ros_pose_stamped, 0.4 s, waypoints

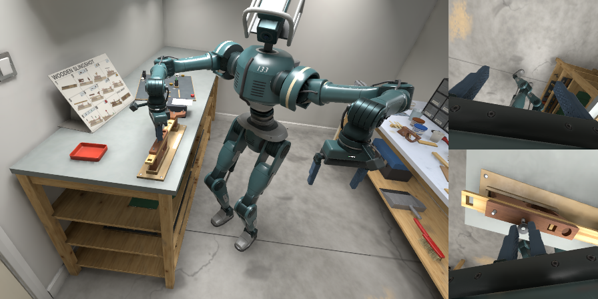R 521 -97 135, 0 1 -100, -30 -95 -1, 17. L 353 535 268, -1 0 -100, 71 -71 -1, 110. Base. Camera 930 649 690, -60 -55 -58, -73 68 10
right_pose: {position: {x: 0.5213, y: -0.0967, z: 0.1354}, orientation: {x: -0.988, y: 0.152, z: 0.000, w: 0.005}}
right_gripper: {position: 0.0175}
left_pose: {position: {x: 0.3526, y: 0.5353, z: 0.2678}, orientation: {x: -0.924, y: -0.382, z: 0.003, w: 0.004}}
left_gripper: {position: 0.1100}
base: {forward: 0.0000, left: 0.0000, turn_left: 0.000}

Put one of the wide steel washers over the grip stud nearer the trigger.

right_pose: {position: {x: 0.5254, y: -0.0989, z: 0.1315}, orientation: {x: -0.988, y: 0.152, z: 0.000, w: 0.005}}
right_gripper: {position: 0.0000}
